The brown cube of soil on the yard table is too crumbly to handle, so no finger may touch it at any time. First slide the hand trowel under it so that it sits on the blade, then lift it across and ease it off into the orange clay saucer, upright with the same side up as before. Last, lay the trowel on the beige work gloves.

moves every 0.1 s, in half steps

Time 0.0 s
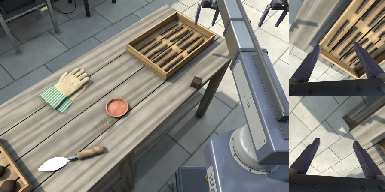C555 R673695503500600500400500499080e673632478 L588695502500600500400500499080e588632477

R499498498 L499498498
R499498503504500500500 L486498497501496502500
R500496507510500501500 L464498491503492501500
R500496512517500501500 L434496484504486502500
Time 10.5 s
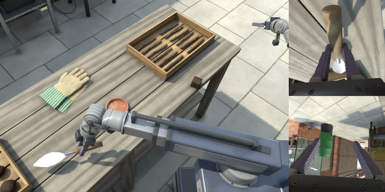C555 R672704518499557582400500499080e674668442 L447726338465593487534500406025e494668340

hold
hold
L518496515501496502500
L536496532501494502500
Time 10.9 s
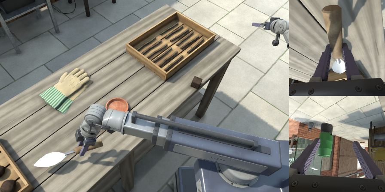C555 R672704518499557582400500499080e674668442 L448726339465593487535500406025e495668341

L557496552498490501500
L571496567498488501500
L580498573500486500500
L581498575502486499500
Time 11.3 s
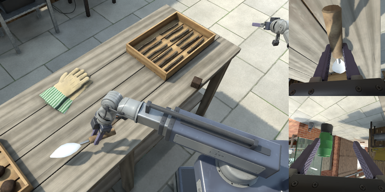C555 R672704518499557582400500499080e673668442 L460726350465592484541500409025e507668352

L580498573502486499500
L577498572500488500500
L578498574500488500500
L578498574500488500500
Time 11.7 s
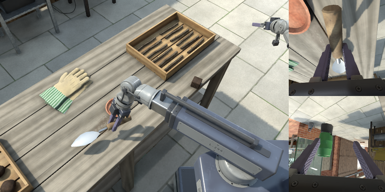C555 R672704518499557582400500499080e673668442 L478726368467592480551500414025e520668366

L580498573500488500500
L579498571502488499500
L578498574502488499500
L578498574500490500500
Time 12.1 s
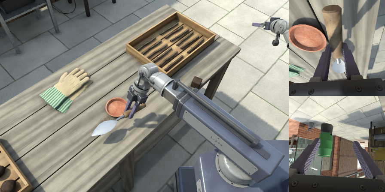C555 R673704518499557582400500499080e674668442 L495726383469592478559500419025e532668379

L578498574500490500500
L577498572500490500500
L575498573502490499500
L576498575502490499500
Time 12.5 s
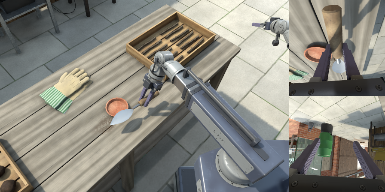C555 R673704518499557582400500499080e673668442 L511726399470592475565500424025e543668393

L576498575500490500500
L575498573500490500500
L578498574500490500500
L578498574502492499500
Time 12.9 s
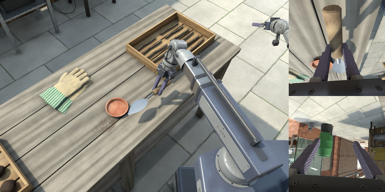C555 R673704518499557582400500499080e673668442 L528726415472592473570501429025e555668408

L576498575502492499500
L576498575500492500500
L576498575499492498500
L576498575499492498500
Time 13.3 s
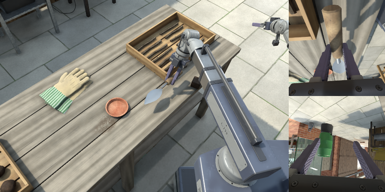C555 R673704518499557582400500499080e674668442 L544726430473592471574500433025e566668424

L576498575500492500500
L575498576500494500500
L575498576502494499500
L574498574500494500500
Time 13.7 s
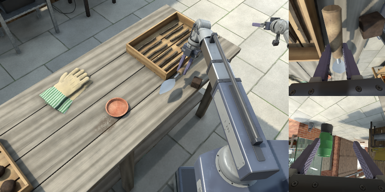C555 R673704518499557582400500499080e674668442 L560726447475592470578500437025e578668441

L574498574500494500500
L576498578
L575498576500496500500
L571498574
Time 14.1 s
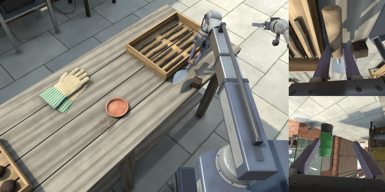C555 R673704519499557582400500499080e674668442 L575726463476592469580500440025e591668457

L556498562500498500500
L542498545
L522498521
hold
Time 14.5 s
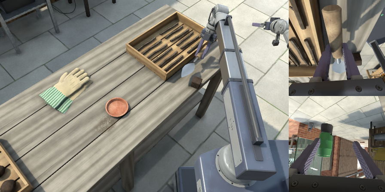C555 R673704519499557582400500499080e674668442 L585726473476592469580500440025e598668467

hold
hold
hold
hold
L498500497503498498500
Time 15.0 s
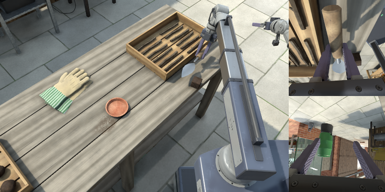C555 R673704519499557582400500499080e674668442 L585726473476592469580500440025e598668467

L498504492507498493500
L500510488513500490500
L503512486516500488500
L507508484514500489500
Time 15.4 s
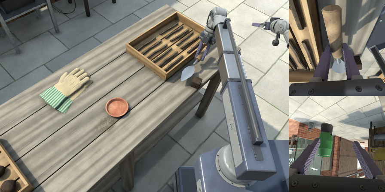C555 R673704519499557582400500499080e674668442 L585728471483596476581500441025e595668461

L508506483511500491500
L508502483509496495500
L506500482505492497500
L503498486503490498500
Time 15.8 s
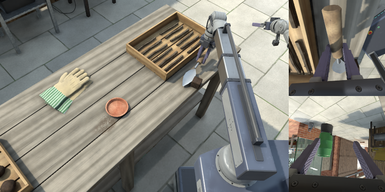C555 R673704519499557582400500499080e674668442 L586729468488598482582500443025e593668454

L503498486502490499500
L506498487500492500500
L508498486500496500500
L509498488500498500500
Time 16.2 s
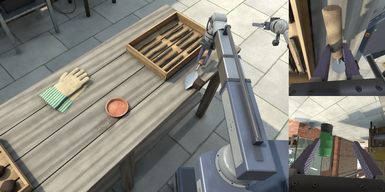C555 R673704519499557582400500499080e674668442 L587730465489598483585500448025e594668451

L506496491
L502496499497498502500
L496494505493500504500
L496490509488500507500
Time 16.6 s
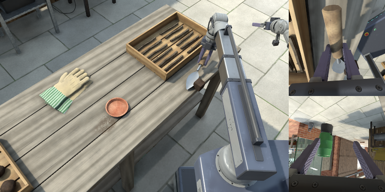C555 R673704518499557582400500499080e674668442 L588729465488597481586500448025e595668452

L500486507483500510500
L511482495481504511500
L522482479481510511500
L539484457486518511500
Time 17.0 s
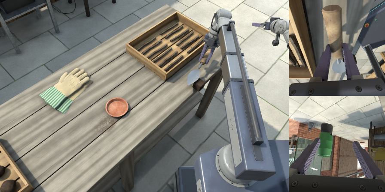C555 R673704519499557582400500499080e674668442 L590726464480593469584500446025e601668458

L552486440491524508500
L559490428495530503500
L562494422496532500500
L560496419497532499500
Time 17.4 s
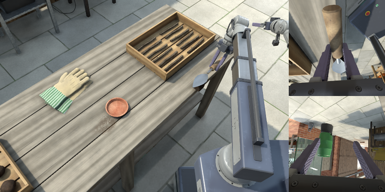C555 R673704519499557582400500499080e674668442 L602725450470591470571500430025e616668444

L555496422500530500500
L544498433500524500500
L532498452499518498500
L518498475499510498500
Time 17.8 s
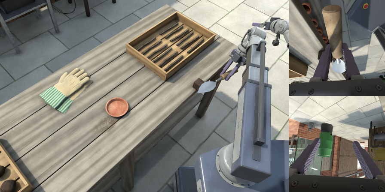C555 R673704518499557582400500499080e673668442 L611725436465590476557500418025e626668428

hold
hold
hold
hold
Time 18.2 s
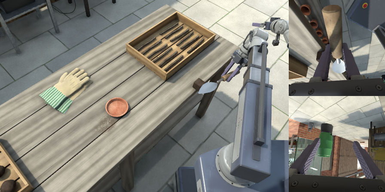C555 R673704518499557582400500499080e674668442 L612725436465591476556499417025e626668427

hold
R499502498 L499502498
R499514498e500518500 L499514498e502518499
R500532500e501532502 L499532498e502532499
R500548500e500544504 L500546500e499544498
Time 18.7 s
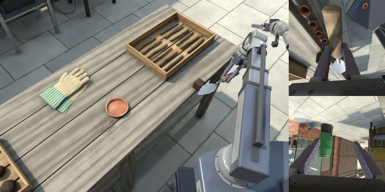C555 R673707518499557582400500499080e674671442 L612728436465591476556499417025e626671427

R500554500e500548504 L500554500e498548497
R499554498e500546504 L499554498e497546495
R499548498e500546500 L499550498499500503500e499546498
R499536498e500544496 L499538498e507544503
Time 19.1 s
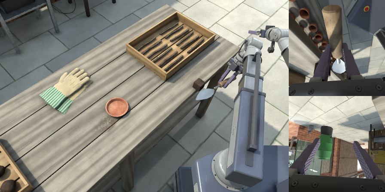C555 R673718518499558581400500499080e674682443 L612739436466591477556499417025e626682426

R500518500e500526496 L500520500e505526504
hold
hold
hold
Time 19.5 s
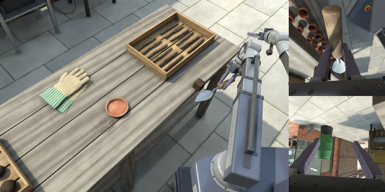C555 R673721519499557582400500499080e674685442 L612742436465591476556500417025e626685427

hold
hold
L501502502502500496500
L501506506505500492500
L502506508506500491500
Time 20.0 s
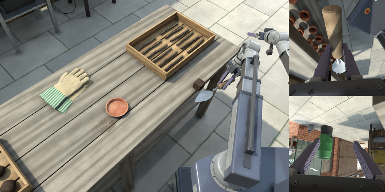C555 R673721519499557582400500499080e674685442 L612742436467592478556499417025e625685426

L504506510506500491500
L500504507
L494500509
L491498508
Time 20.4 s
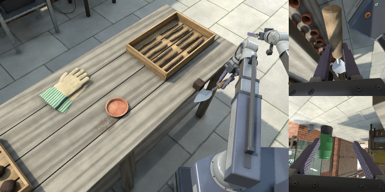C555 R673721519499557582400500499080e674685442 L612744438471594480556499417025e623685426

L493498507
L493498507
L491498508
L491498508
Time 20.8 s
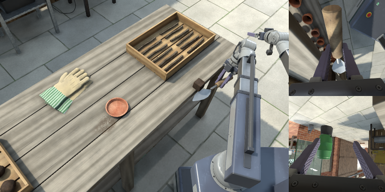C555 R673721519499557582400500499080e674685442 L610744440471594480556500417025e622685428

L493498507
L493498507
L491498505
L491498505
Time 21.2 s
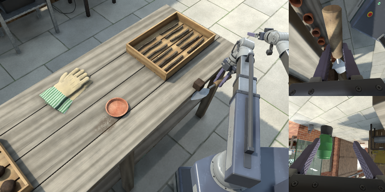C555 R673721519499557582400500499080e674685442 L609744442471594480556500417025e620685429

L493498507
L493498507
L493498507
L501498497
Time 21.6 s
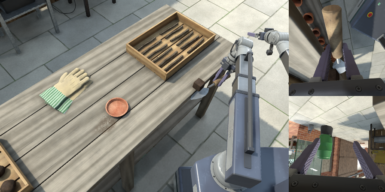C555 R673721518499557582400500499080e674685442 L608744443472594479557499418025e619685431

L501498497
hold
hold
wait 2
L501496497501502502500
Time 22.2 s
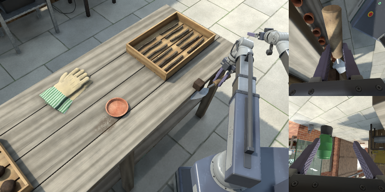C555 R673721519499557582400500499080e673685442 L608744442471594480556500417025e620685430

L502496496499502503500
L501494497499502503500
L502494499499500503500
L502496496
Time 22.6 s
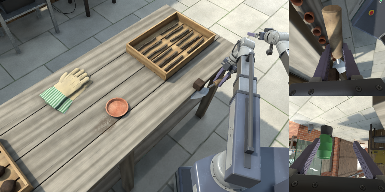C555 R673721519499557582400500499080e674685442 L608743442469593480555501416025e621685430

L504496495
L506496491
L508496490
L510496489
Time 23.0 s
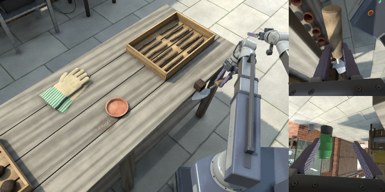C555 R673721519499557582400500499080e674685442 L610743440469593480555501416025e622685429

L508496490
L504500495501500497500
L502502499502500496500
L495500503
